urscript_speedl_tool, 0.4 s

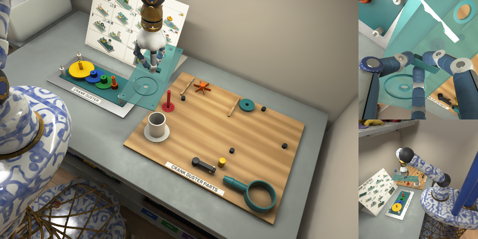R -50 606 684, -3 100 1, 95 3 -30, 14, tips 0 -15 146, 12 8 146, -13 8 146. Base. Camera 785, 6 79 61, 100 -7 0

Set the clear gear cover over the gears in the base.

speedl(in_tool([0.012, -0.166, 0.017, -0.04, -0.04, -1.29]), a=5)
rq_move(255)
set_thumb([0.000, 0.000, 0.000])
set_index([0.000, 0.000, 0.000])
set_middle([0.000, 0.000, 0.000])
set_base([0.000, 0.000, 0.000])
